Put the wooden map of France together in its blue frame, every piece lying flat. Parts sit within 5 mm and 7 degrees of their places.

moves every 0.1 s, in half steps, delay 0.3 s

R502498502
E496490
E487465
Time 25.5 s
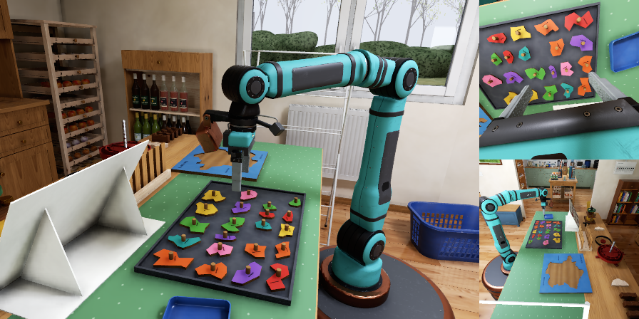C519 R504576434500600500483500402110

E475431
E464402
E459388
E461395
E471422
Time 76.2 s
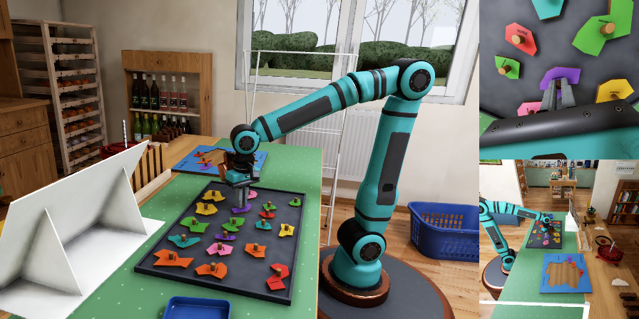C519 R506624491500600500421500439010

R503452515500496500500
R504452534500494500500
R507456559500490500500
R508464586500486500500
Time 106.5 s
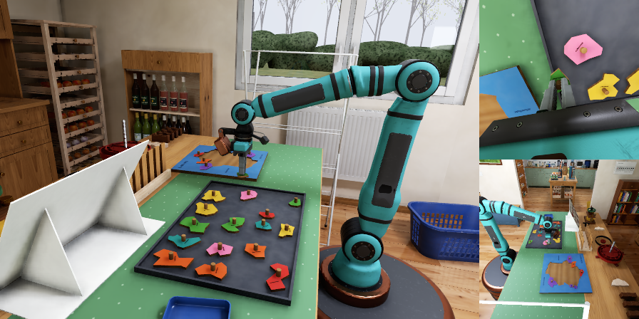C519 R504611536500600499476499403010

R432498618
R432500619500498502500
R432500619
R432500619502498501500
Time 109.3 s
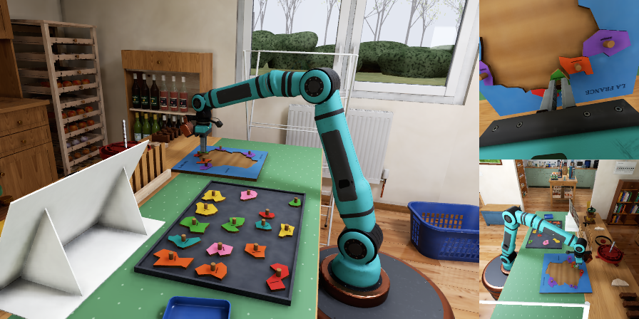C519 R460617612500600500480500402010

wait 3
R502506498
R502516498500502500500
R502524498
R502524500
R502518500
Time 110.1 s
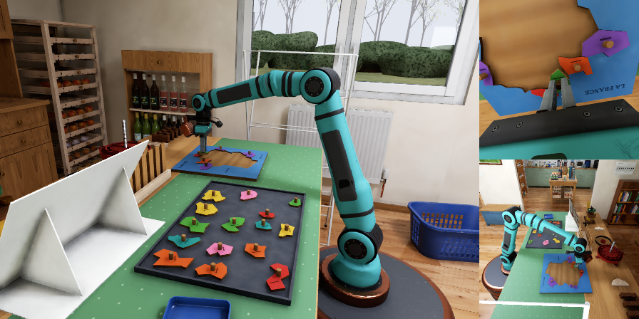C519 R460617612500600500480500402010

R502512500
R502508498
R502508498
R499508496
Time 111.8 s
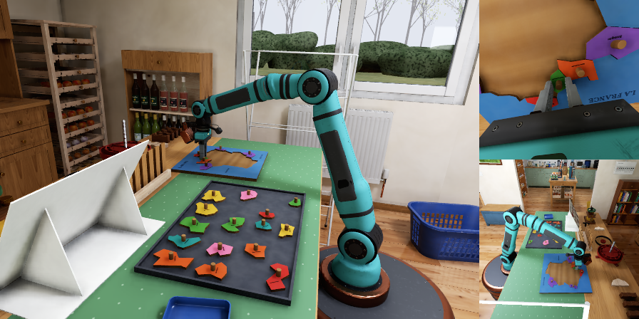C519 R460624612500600500479500402024

R506452482500504500500
R511448467500508500500
R518454443500514500500
R526462418500518500500
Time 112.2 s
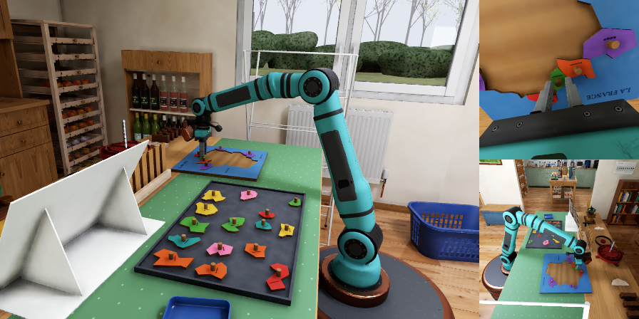C519 R460620611500600500479500402024

R531470397500522500500
R537480383500522500500
R540488378500522500500
R540494375500522500500
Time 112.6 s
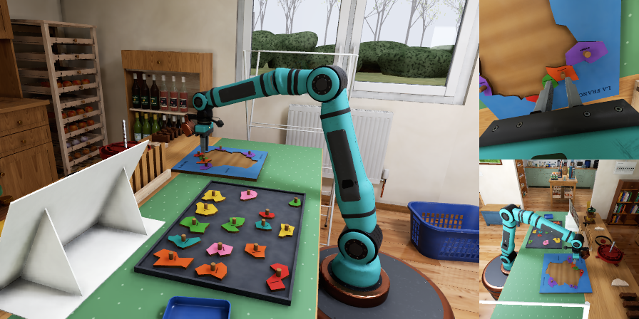C519 R463613601500600500471500404024

R540496374500522500500
R540496373500522500500
R541496374500522500500
R539496373500522500500
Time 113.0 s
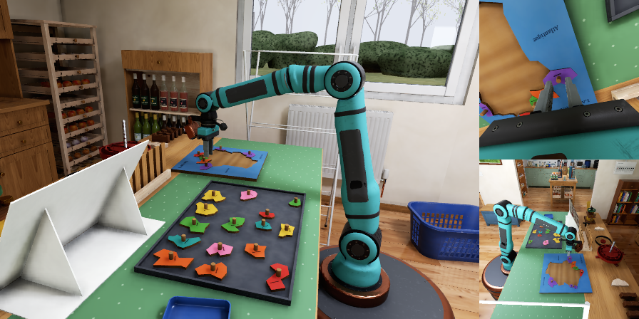C519 R470611580500600500458500409024

R539498374498520501500
R538498375498520501500
R540498375498522501500
R540496376500522500500
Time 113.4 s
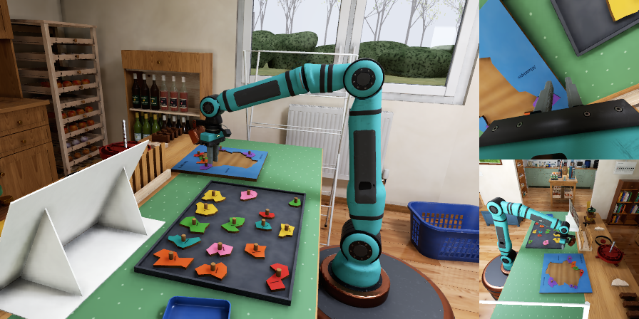C519 R476611558500600501446501416024

R540498374500522500500
R540498375499522498500
R540498375497522500500
R540498376497522500500
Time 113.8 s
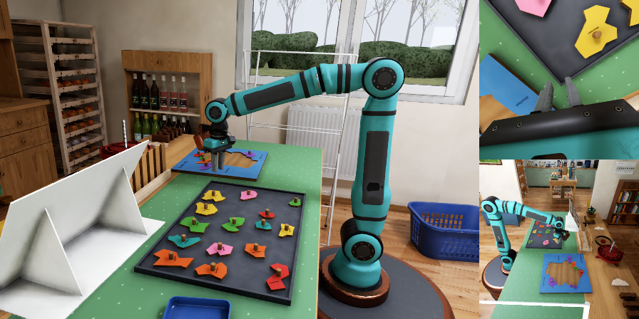C519 R483611536500600501436500423024

R540496376499522501500
R540498376500522500500
R539496377498522499500
R539498377498520499500
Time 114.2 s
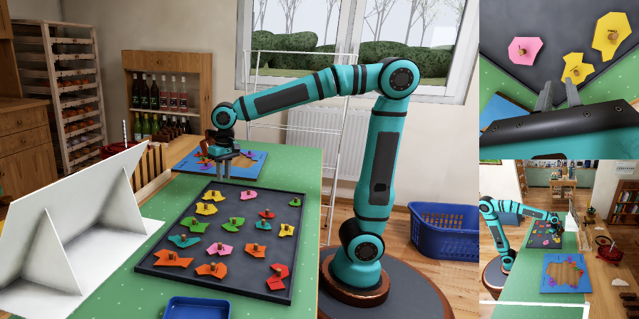C519 R490611514500600500426500433024

R539498376497520500500
R541498374497520500500
R539498374497522501500
R538498375498522499500
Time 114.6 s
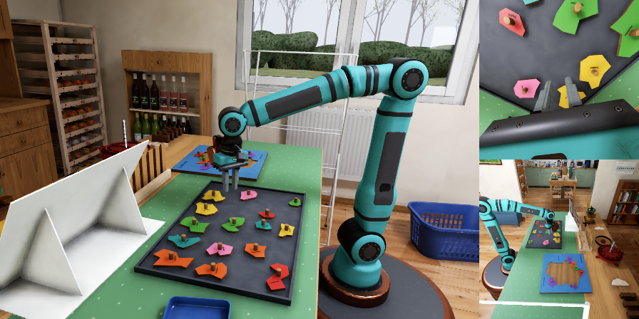C519 R496611493500600501418501443024

R538498374500522500500
R539496376500522500500
R539496375498522499500
R541498376498522499500
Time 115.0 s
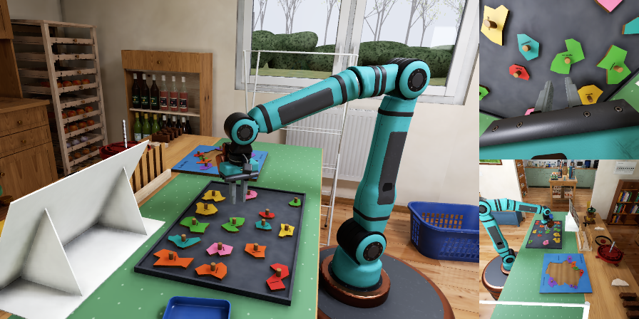C519 R503611471500600501411500454024

R538500381498522499500
R533502393498522499500
R527506412498520499500
R520510431498516499500
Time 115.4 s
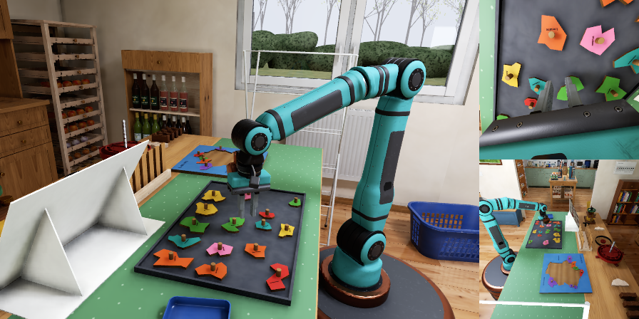C519 R510611449500600501406500467024

R514514454498510499500
R509516471498506500500
R505516487498504500500
R503512495
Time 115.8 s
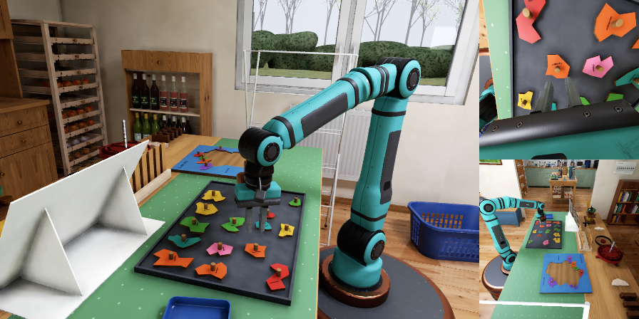C519 R515613434500600501402500478024

R502508500
hold
hold
hold
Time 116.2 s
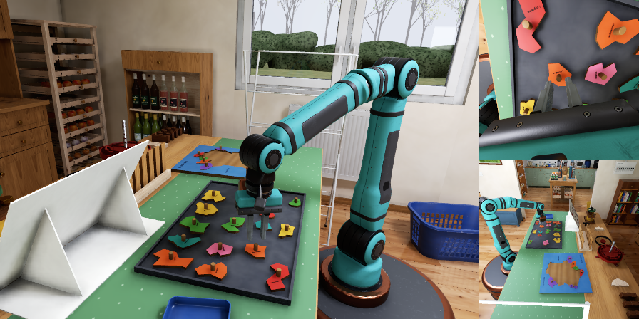C519 R515616431500600500402500480024

hold
hold
R504498503
R503498505
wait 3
R502510502
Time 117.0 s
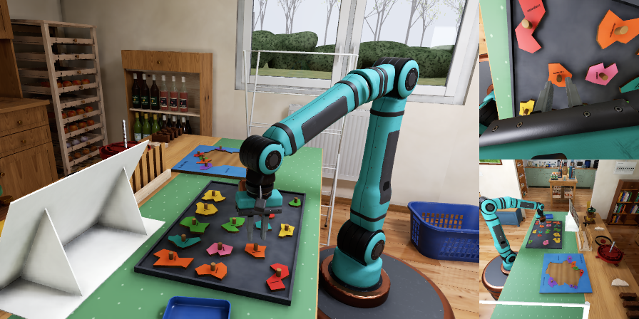C519 R515616431500600500402500480024

R502522502
R502532502
R502532502
R504526503
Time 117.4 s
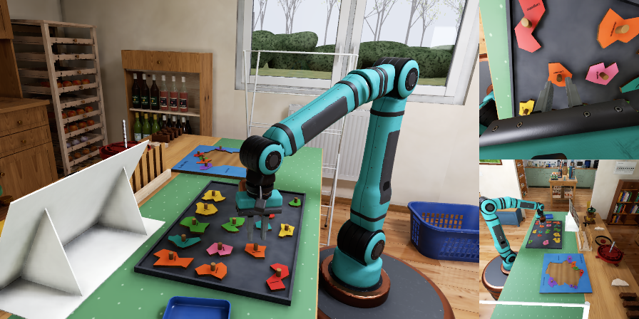C519 R515617432500600500402500480024

R502520502
R502510500
hold
hold
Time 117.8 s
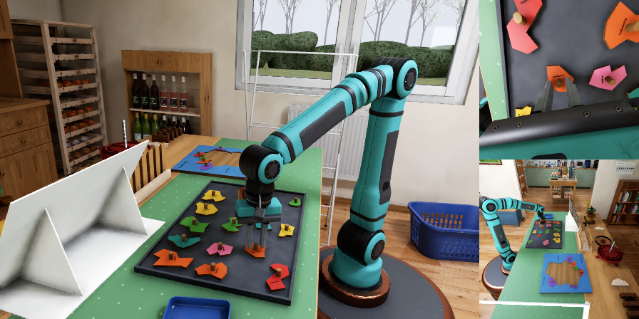C519 R515623432500600500402500480024

hold
R502498502500500502476
hold
hold
R502498500500500500500
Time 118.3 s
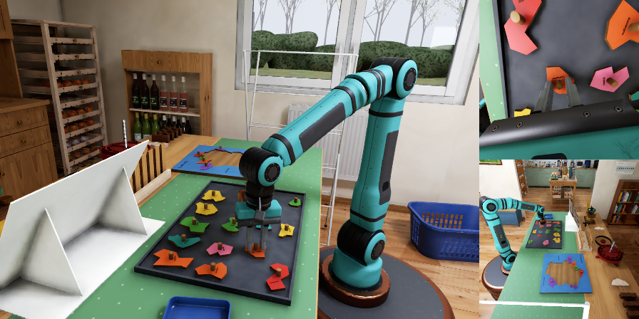C519 R515624432500600500402500480024

R502494500
R502490500
R502476502
R501462506
R498452518500496500500
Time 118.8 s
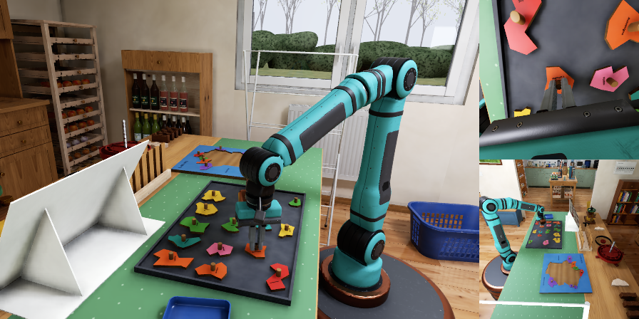C519 R515624432500600500402500480010

R495450534500492500500
R490456559500486500500
R486464583500484500500
R481472604500482500500
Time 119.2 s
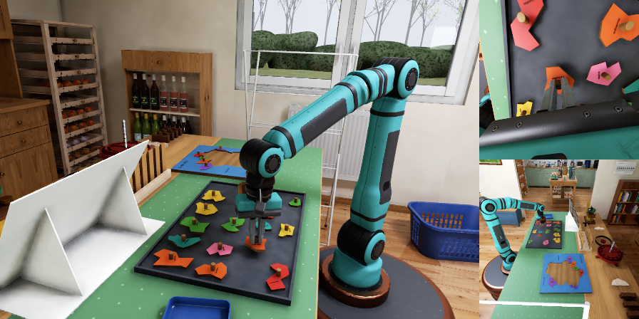C519 R515618433500600500402500479010

R477480620500480500500
R476488628502480501500
R477494631502480501500
R476498632502480501500
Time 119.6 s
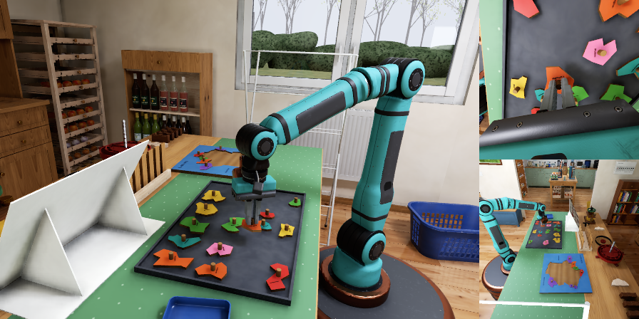C519 R512612448500600499405500470010

R476498633502480501500
R474500633502480501500
R474498632502480501500
R475498631502480501500
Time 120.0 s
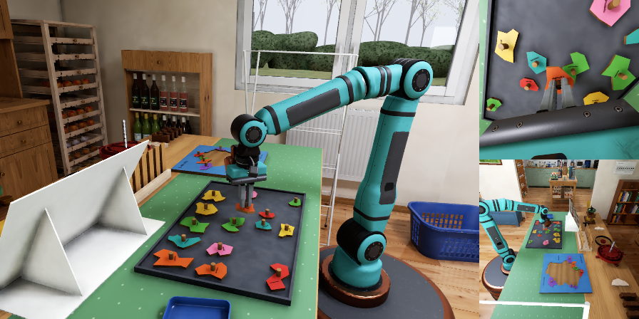C519 R507611470500600499409500458010

R477498631502480501500
R476498633503480502500
R475498631503480502500
R473498632502480501500
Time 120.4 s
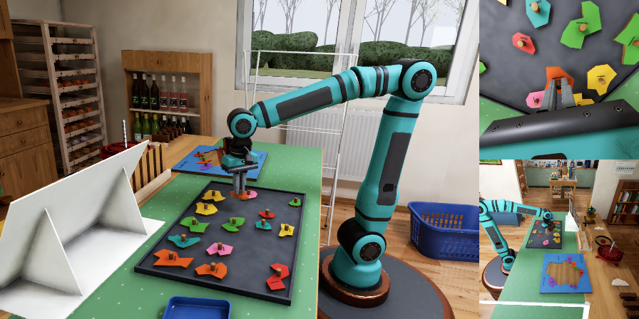C519 R503611493500600499415500447010

R473500632503480500500
R475500633503480500500
R475500630503480500500
R474498632502480501500
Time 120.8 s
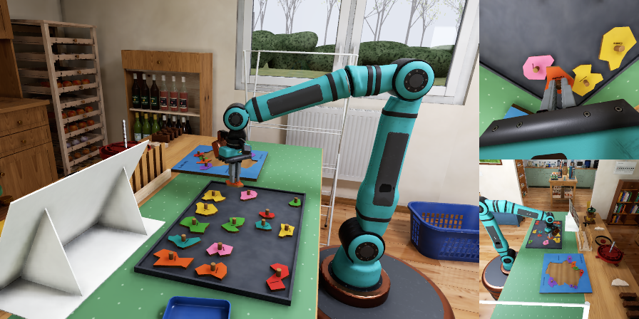C519 R498611516500600499422499437010

R473498631501478501500
R474498632501478501500
R475500631503480500500
R475500632502480499500
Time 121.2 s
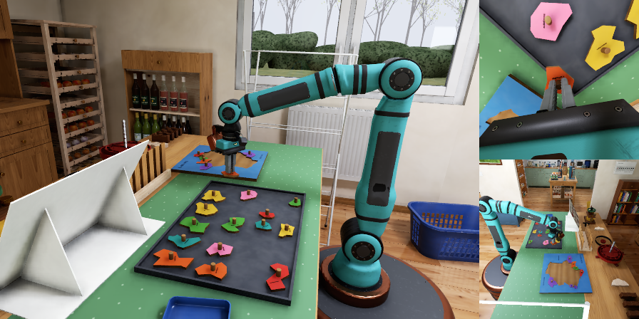C519 R494611539500600499430500428010

R475500630502480499500
R473498631500480500500
R474498630501480502500
R476498631503480501500
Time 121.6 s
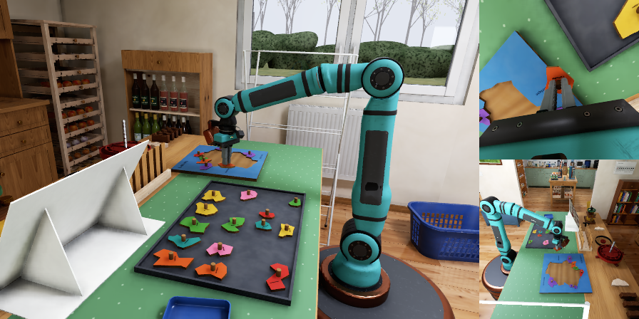C519 R489611561500600499440500420010

R476500629503480501500
R475500629502480499500
R474498629500480500500
R473498629502480499500
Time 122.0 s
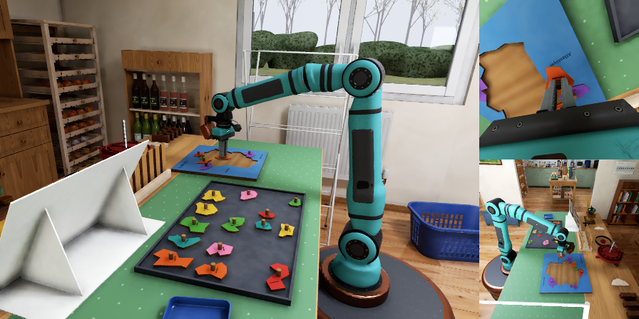C519 R484611584500600499450499414010

R475498628503480501500
R476498627503480501500
R476496626501480502500
R477498622500480500500
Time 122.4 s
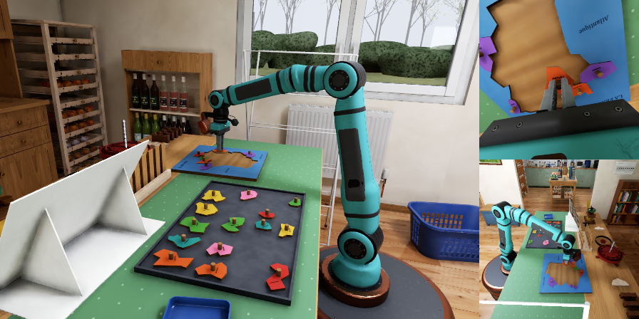C519 R480611607500600499461500408010

R478502609502480499500
R483506589502482499500
R487510566502484501500
R492512545500488502500
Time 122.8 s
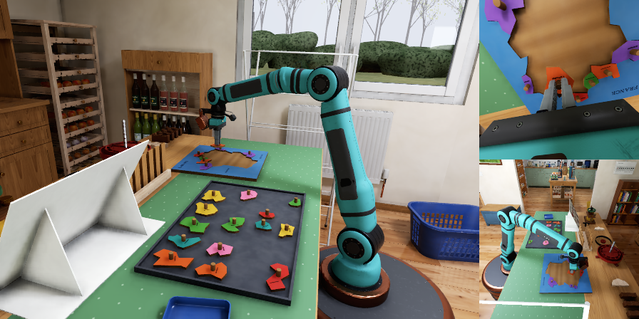C519 R475612629500600499472499404010

R495516526
R498514513500496500500
R500514502
R500508500
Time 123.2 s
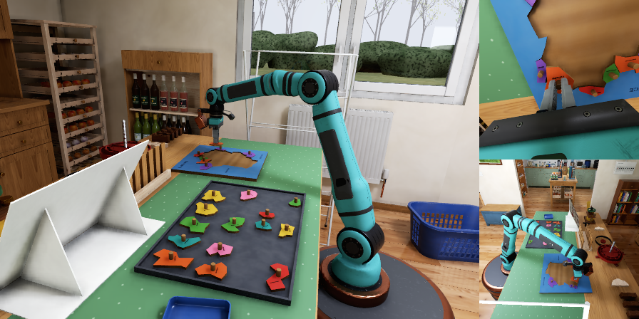C519 R473614641500600500481500402010

hold
R502498498
hold
hold
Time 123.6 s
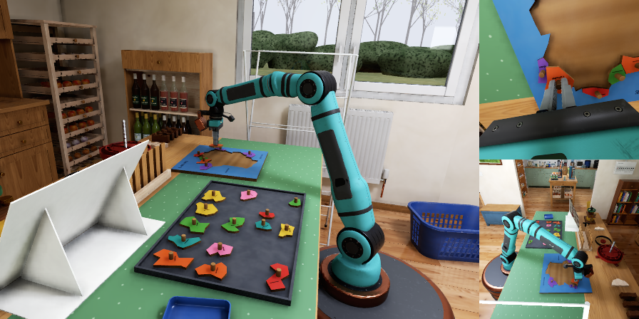C519 R472616642500600500482500402010

hold
hold
R501496496
R501496494
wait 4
